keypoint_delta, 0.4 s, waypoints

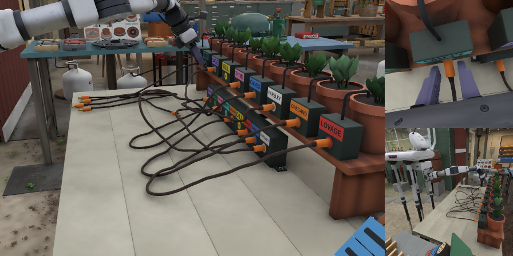R 26 244 1294, 47 87 14, 26 1 -96, 27. Base. Camera 388, 0 36 93, 100 0 0

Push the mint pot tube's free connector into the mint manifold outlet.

R465484491504501492497501491 B500500500
